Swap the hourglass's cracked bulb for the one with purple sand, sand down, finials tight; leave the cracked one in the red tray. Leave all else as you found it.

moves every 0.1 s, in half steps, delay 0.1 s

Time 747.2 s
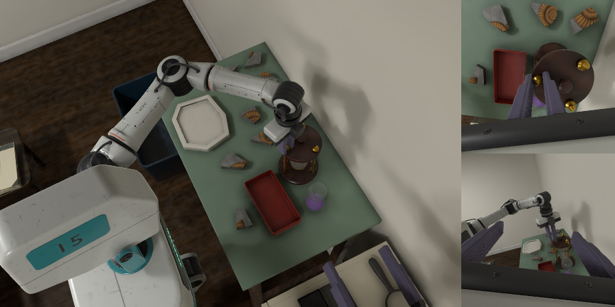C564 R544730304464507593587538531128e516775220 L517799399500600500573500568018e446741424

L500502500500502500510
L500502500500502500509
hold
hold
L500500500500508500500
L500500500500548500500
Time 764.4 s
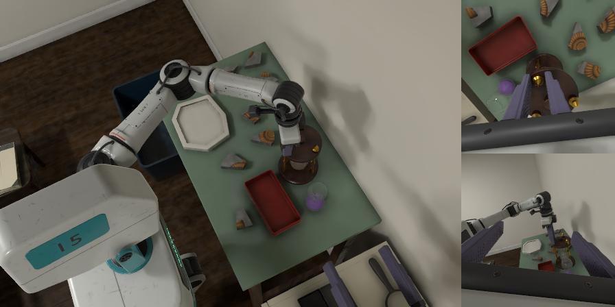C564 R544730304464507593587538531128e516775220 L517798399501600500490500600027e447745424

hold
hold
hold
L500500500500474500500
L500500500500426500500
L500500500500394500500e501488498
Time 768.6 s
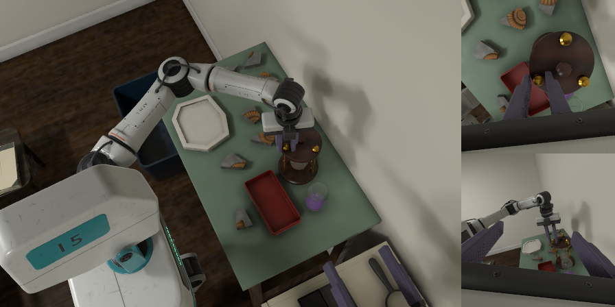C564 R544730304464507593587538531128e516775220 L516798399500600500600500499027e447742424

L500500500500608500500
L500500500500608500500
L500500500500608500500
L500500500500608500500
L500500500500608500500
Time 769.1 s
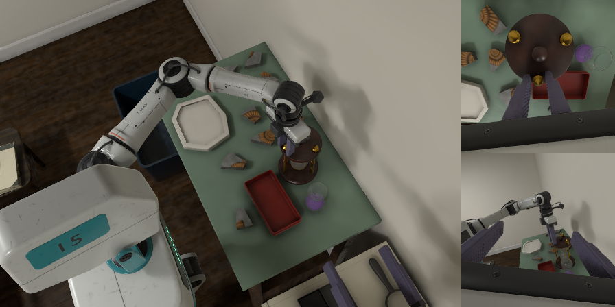C564 R544730304464507593587538531128e516775220 L516798399500600500550500413027e447742424

L500500500500608500500
L500500500500608500500
L500500500500608500500
L500500500499608502500
L500500500499608502500
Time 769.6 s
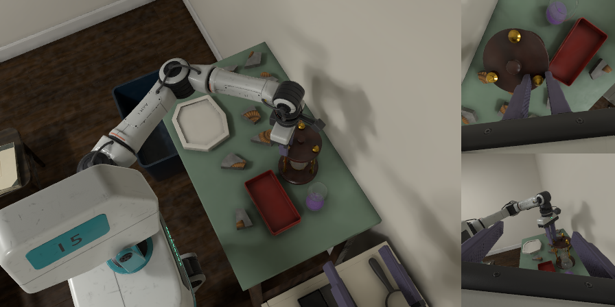C564 R544730304464507593587538531128e516775220 L516798399500600500442500418027e447744424

L500500500500608500500
L500500500500608500500e497498501
L500500500500608500500
L502500501500608500500
L500500500500608500500
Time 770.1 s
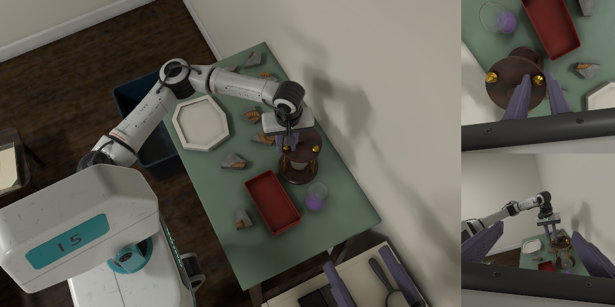C564 R544730304464507593587538531128e516775220 L516798398500600500400500498027e447744424

L500500500500608500500
L500500500500608500500
L500500500500608500500
L500500500500584500500
L500500500500540500500
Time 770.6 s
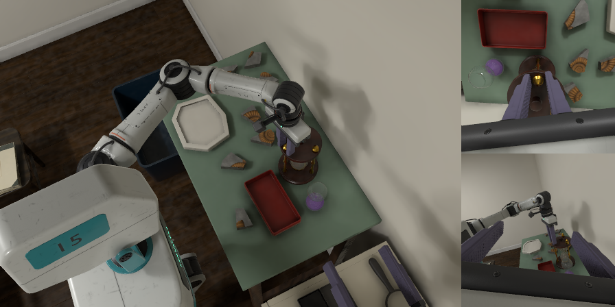C564 R544730304464507593587538531128e516775220 L517798399501600500445500584027e447745424

hold
hold
L500500500500498500473
hold
hold
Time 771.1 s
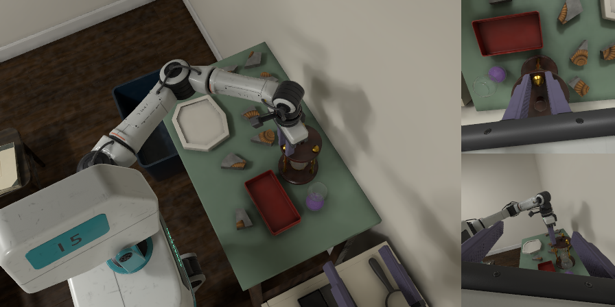C564 R544730304464507593587538531128e516775220 L517798399501600500453500588027e447745424

hold
hold
hold
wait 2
L500500500500492500500
L500500500500454500500
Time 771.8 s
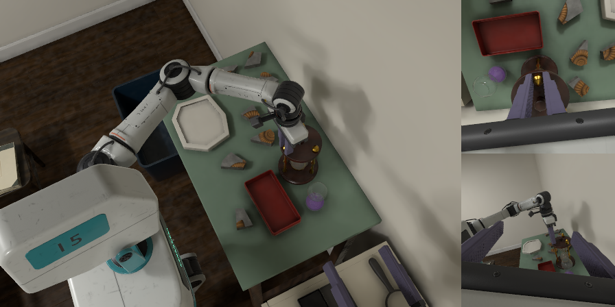C564 R544730304464507593587538531128e516775220 L517798399501600500451500587019e447745424

L500500500499414502500
L500500500499396502500e501492498
L500500500500392500500
L500500500500392500500
L500500500500392500500
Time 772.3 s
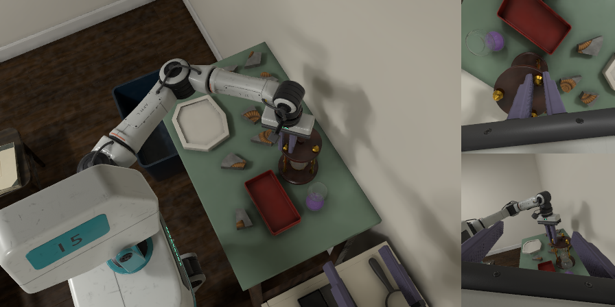C564 R544730304464507593587538531128e516775220 L517798398500600500402500522019e447744424

L500500500500392500500
L500500500500392500500
L500500500500392500500
L500500500500392500500
L500500500500392500500
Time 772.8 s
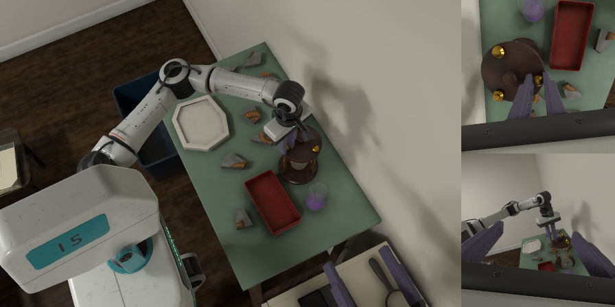C564 R544730304464507593587538531128e516775220 L517798399500600500431500427019e447744424

L500500500500392500500
L500500500500392500500e498488499
L500500500500392500500
L500500500500392500500
L500500500500392500500
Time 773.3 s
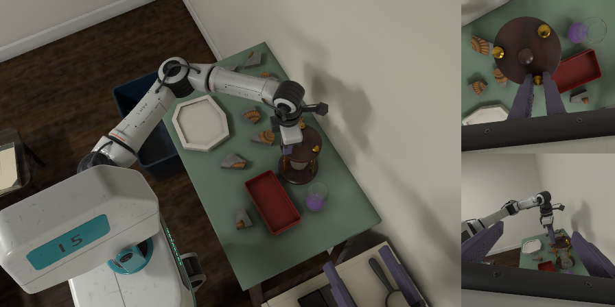C564 R544730304464507593587538531128e517775220 L517798398500600500527500404019e447742424

L500500500500392500500
L500500500500392500500
L500500500500392500500
L500500500500392500500
L500500500500392500500
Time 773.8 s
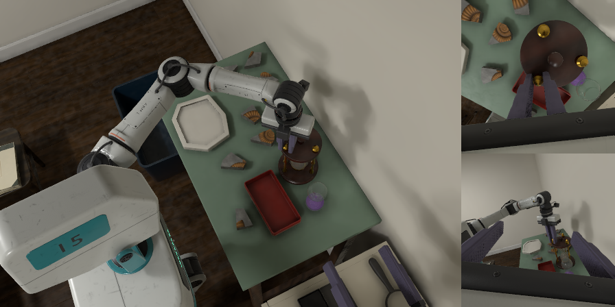C564 R544730304464507593587538531128e517775220 L517798398500600500597500474019e447742424

L500500500500392500500
L500500500500392500500
L500500500500398500500
L500498500500438500500
L500494500500480500500
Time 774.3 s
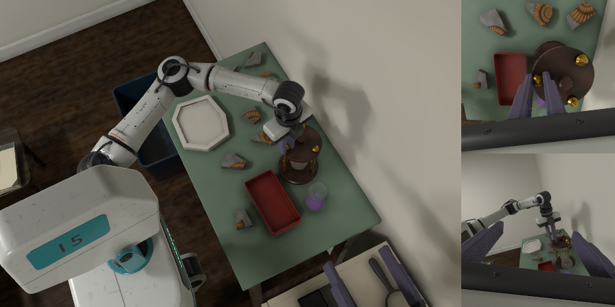C564 R544730304464507593587538531128e517775220 L517798398500600500576500565019e446741424

L500490500
L500488500
hold
L500498500
hold
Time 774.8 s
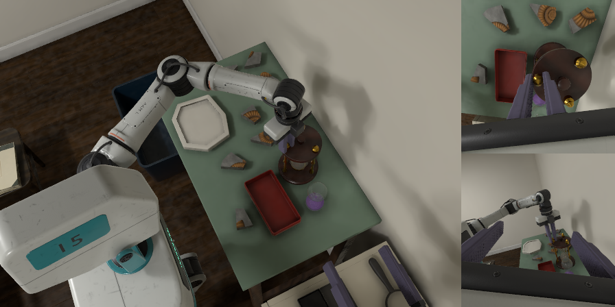C564 R544730304464507593587538531128e517775220 L517796399500600500574500568019e446740424

hold
L498476499500532500500
L494456500500568500500
L475460499500586500500
L456478497500592500500
L444498497500594500500e458502528
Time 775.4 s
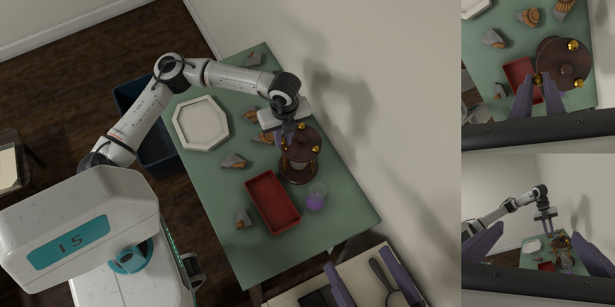C564 R544730304464507593587538531128e517775220 L513789398501600500597499522019e445738424

L440512496499594502500e454506528
L443530494499596502500
L448544492499598502500
L452552491499600502500
L457558491499600502500
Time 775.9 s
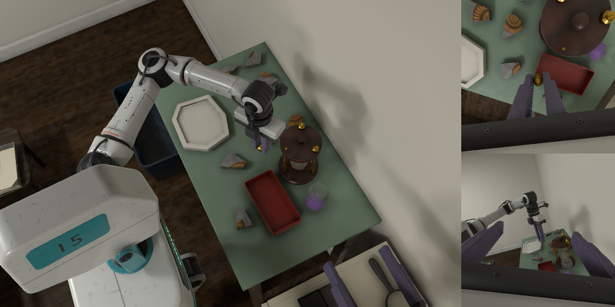C564 R544730304464507593587538531128e516775220 L497796397500600500576500435019e433742432

L459562490500600500500
L461562490500600500500
L459560490499600502500
L459562490499600502500e469520510
L458562491500600500500e467516509
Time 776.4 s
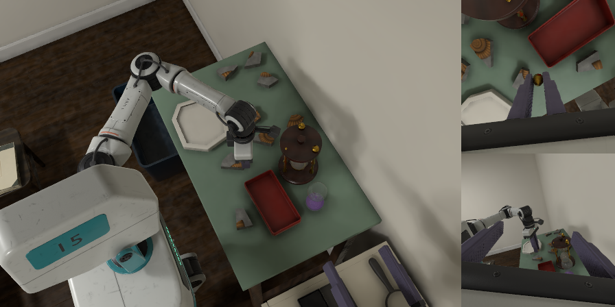C564 R544730304464507593587538531128e516775220 L486813394500600500490500400019e425751436

L459562490498600499500
L461570490498598499500
L465576492500590500500
L475574493500558500500
L489564496500526500500
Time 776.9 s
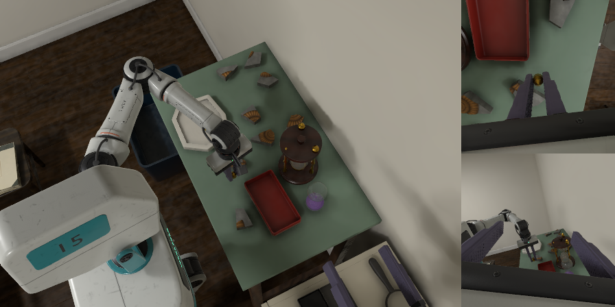C564 R544730304464507593587538531128e517775220 L476833392500600500417500444019e417757438

L496544499
L500526500
L500512500500500500500
hold
hold
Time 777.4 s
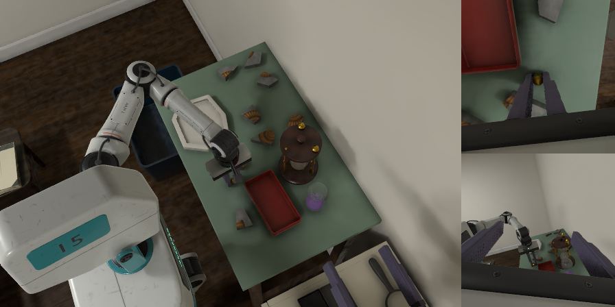C564 R544730304464507593587538531128e517775220 L475842392500600500413500450019e416762437

L502500501500500500511
hold
hold
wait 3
L500484500
L500454500
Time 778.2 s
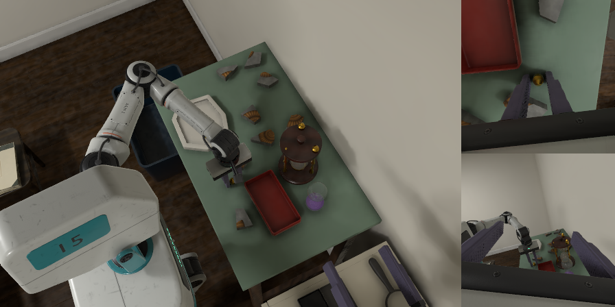C564 R544730304464507593587538531128e517775220 L475842392500600500413500450030e416762437

L511424504500510500500e504466501
L529408508500526500500e520456499
L545404510499538502500
L555404513499546502500
L562404516500550500500
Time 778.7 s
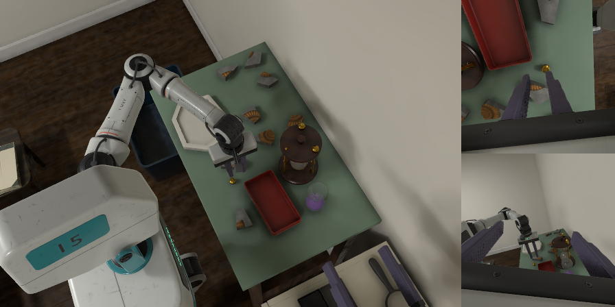C564 R544730304464507593587538531128e517775220 L481821393500600500406500466030e420753437

L562406516502552501500
L564410517502552501500
L567414520500554500500
L574430531500556500500
L586454546501556498500
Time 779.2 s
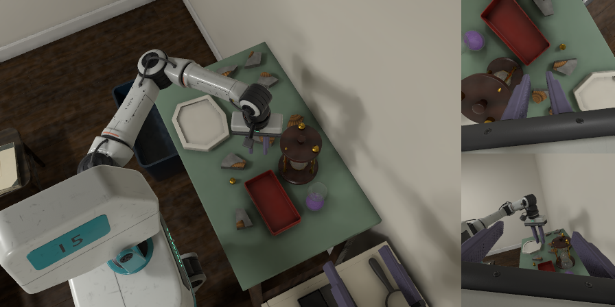C564 R544730304464507593587538531128e517775220 L498795398499600500401499515030e434743432

L592476556501554498500
L594490563503552499500
L585498560503546499500
L568502548503538497500
L545502533503526497500
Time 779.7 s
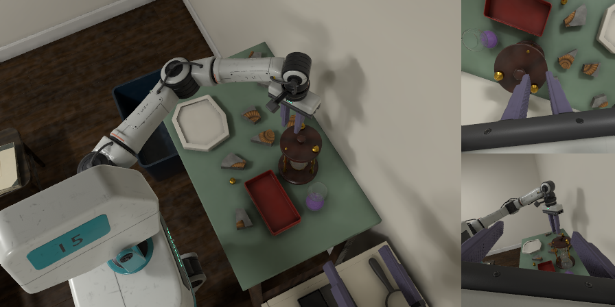C564 R544730304464507593587538531128e517775220 L522788412499600499421500561030e451739420

L519502518
hold
L501502503
hold
hold
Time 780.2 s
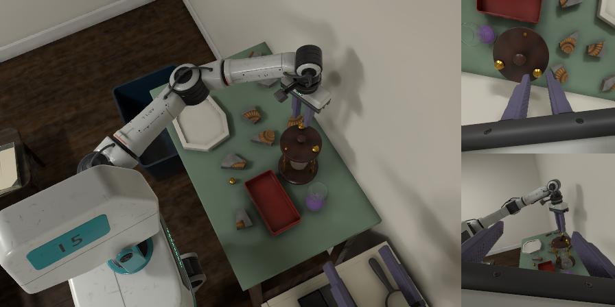C564 R544730304464507593587538531128e517775220 L528788416500600500428500569030e456739415

hold
L500522500500524500500
L500544500500548500500
L500550500500554500500
L500542500500548500500
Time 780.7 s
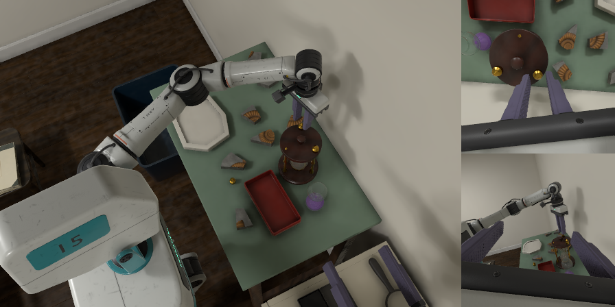C564 R544730304464507593587538531128e517775220 L528794416500600500446500584030e455742417

L499524497500528500500
hold
L500500500
hold
L500502500500500500470
L500500500
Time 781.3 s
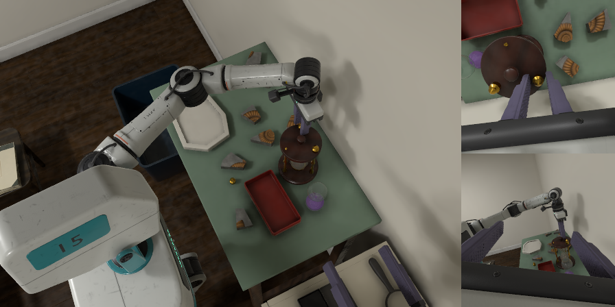C564 R544730304464507593587538531128e517775220 L528799415500600500462500592030e454744418

hold
hold
hold
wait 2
L500504500
L500508500500496500500
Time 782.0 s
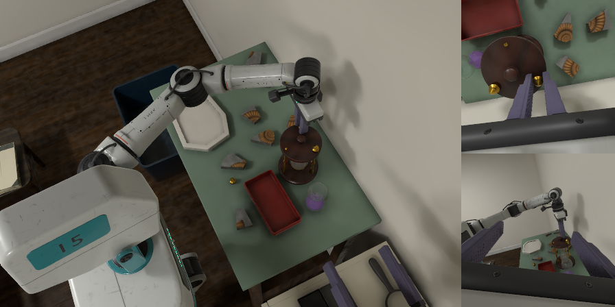C564 R544730304464507593587538531128e517775220 L528799415500600500462500592019e454744418

L500510500500482500500
L500510500500464500500
L499510502500446500500
L499510502500438500500
L499510502500458500500
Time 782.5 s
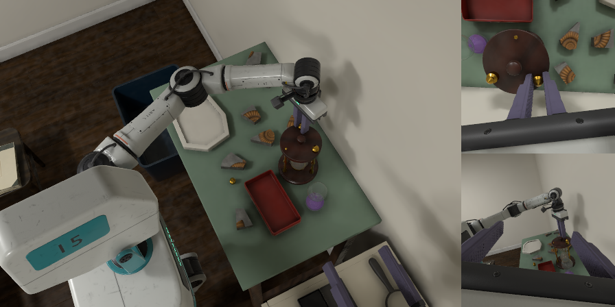C564 R544730304464507593587538531128e517775220 L528799415500600500435500576019e454744418

hold
hold
L499508502500454500500
L499506502500408500500e499496502
L499506502500392500500
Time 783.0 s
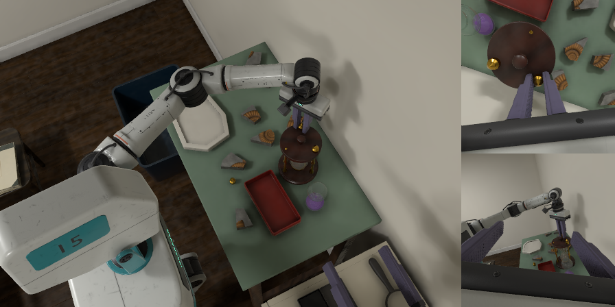C564 R544730304464507593587538531128e517775220 L528799415500600501413500548019e454744418

L499504502500390500500
L499502502500392500500
L499502502500392500500
L497502501500392500500
L497502501500392500500
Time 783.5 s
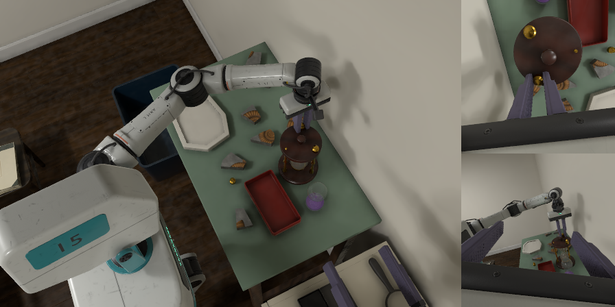C564 R544730304464507593587538531128e516775220 L529799415500600500414500450019e455743417

L497502501500392500500
L498502499500392500500
L498502499500392500500
L498502499500392500500
L501502498500394500500
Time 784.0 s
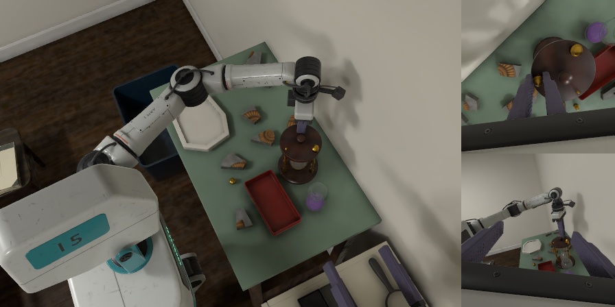C564 R544730304464507593587538531128e516775220 L528799416500600500499500400019e455744418

L501502498500394500500
L499502497500392500500
L499502497500392500500
L501502498500394500500
L501502496500394500500
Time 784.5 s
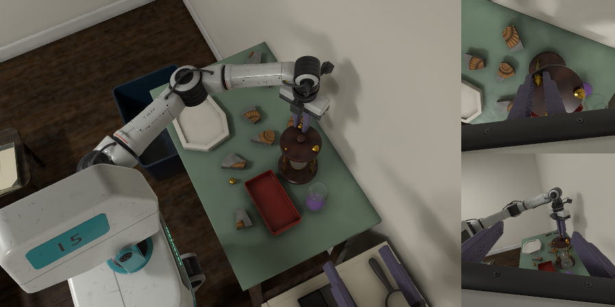C564 R544730304464507593587538531128e516775220 L528799416500600500585500448019e454744418

L501502496500392500500e496492501
L501502496500392500500
L501502496500392500500
L501502496500394500500
L501502496500394500500
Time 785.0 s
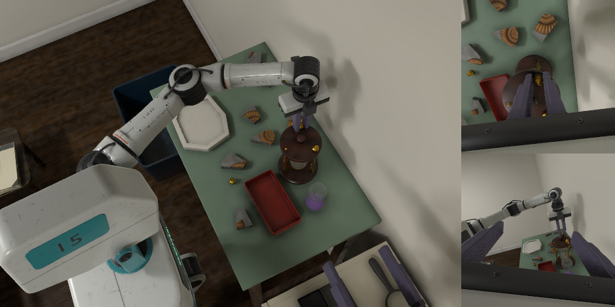C564 R544730304464507593587538531128e516775220 L528799416500600500583500555019e454743418

L503502497500400500500
L503502497500438500500
hold
L503502497500498500500
hold
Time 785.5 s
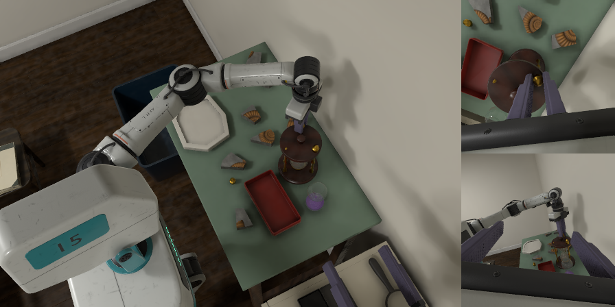C564 R544730304464507593587538531128e516775220 L528799416500600500548500588019e454743418

L500500500
hold
hold
L501500498500500500500
L501500498500500500510
L500500500500500500508
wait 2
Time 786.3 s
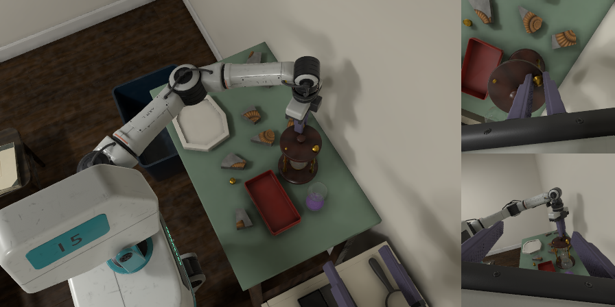C564 R544730304464507593587538531128e516775220 L528799416500600500548500588019e454743418

hold
hold
L502500501500504500500
L503500499500542500500
L501502496500588500500
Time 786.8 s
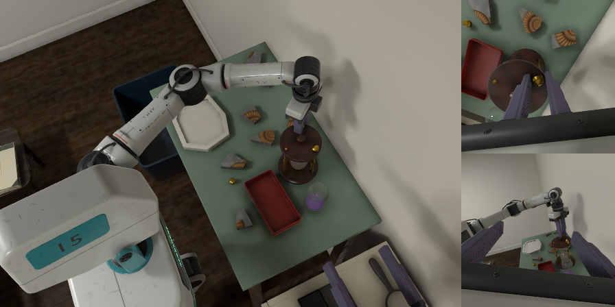C564 R544730304464507593587538531128e516775220 L528799416500600500553500585027e454743418

L501502498500610500500
L500500500500616500500
L500500500500616500500
L500500500500616500500
L500500500500616500500
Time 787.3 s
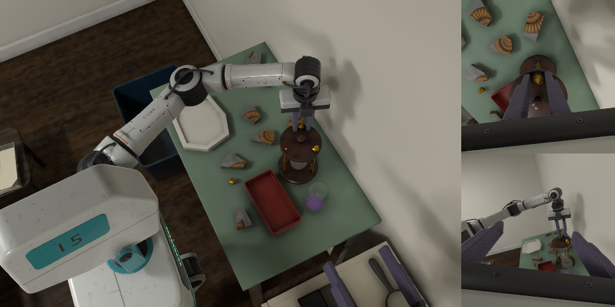C564 R544730304464507593587538531128e516775220 L528799415500600500600500496027e454743418

L500500500500616500500
L500500500498616499500
L500500500498618499500
L500500500500618500500
L500500500500616500500
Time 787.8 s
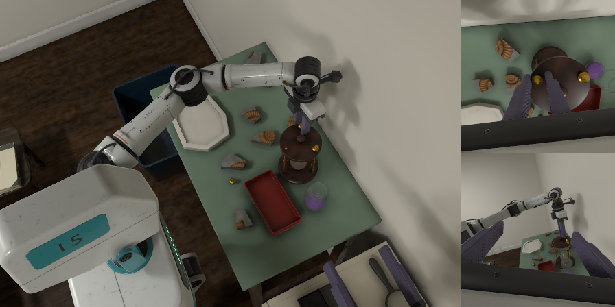C564 R544730304464507593587538531128e516775220 L528799415500600500529500404027e454743418

L500500500500616500500
L500500500500616500500
L500500500500616500500
L500500500500616500500
L500500500500616500500
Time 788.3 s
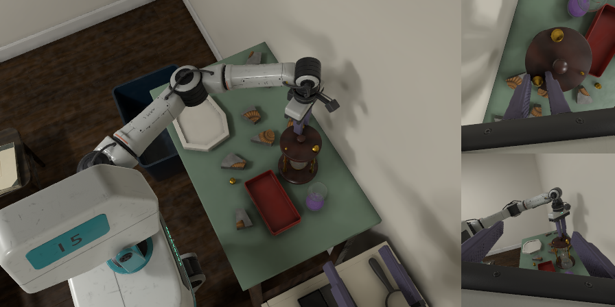C564 R544730304464507593587538531128e516775220 L528799415500600500435500424027e454743418

L500500500500616500500
L500500500500616500500
L500500500500616500500
L500500500499618502500
L500500500499618502500
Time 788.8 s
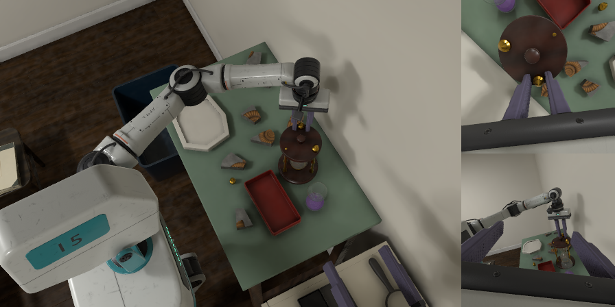C564 R544730304464507593587538531128e516775220 L528799415500600500403500524027e454744418

L500500500500616500500
L499500502500612500500
L500500500500576500500
L501500498500530500500
hold
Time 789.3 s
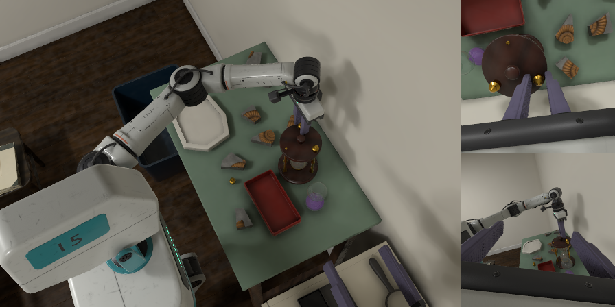C564 R544730304464507593587538531128e516775220 L528799415500600500459500591027e454744418

hold
L499500502500500500473
hold
hold
hold
hold
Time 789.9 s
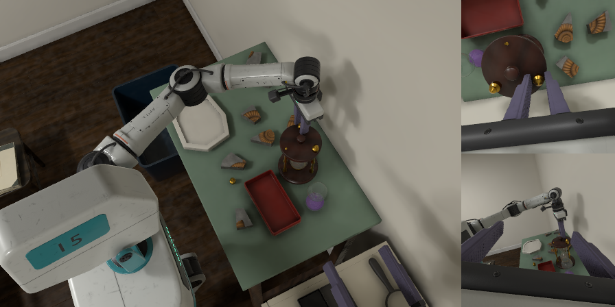C564 R544730304464507593587538531128e516775220 L528799416500600500460500591019e454744418

hold
L501500498500482500500
L501500498500436500500
L501500498500398500500
L501500498500386500500
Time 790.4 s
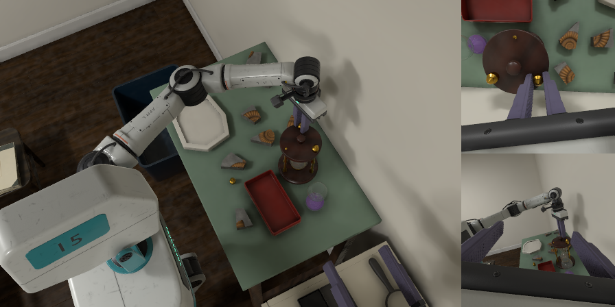C564 R544730304464507593587538531128e516775220 L528799416500600500425500566018e454744418

L501500498500384500500
L501500498500382500500
L501502498500382500500
L501502498500384500500
L501502498500384500500
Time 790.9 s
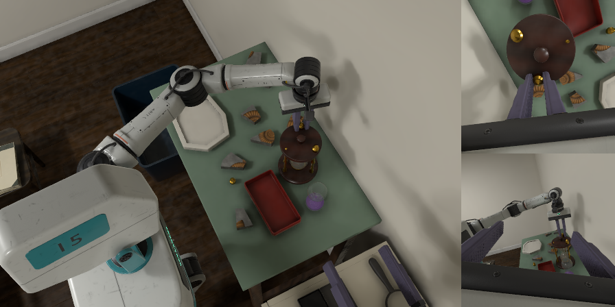C564 R544730304464507593587538531128e516775220 L528799416500600500404500471018e454744418

L501502498500384500500
L501502498500384500500
L501502498500384500500e496494501
L501502498500384500500
L501502498500384500500
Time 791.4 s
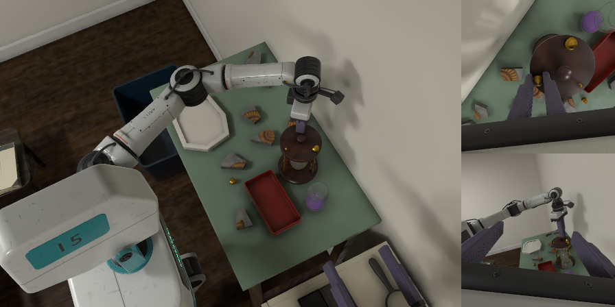C564 R544730304464507593587538531128e516775220 L528798416499600500494500400018e454743417

L501502498500384500500
L501502498500382500500
L501502498500382500500
L501502498500384500500
L501502498500384500500
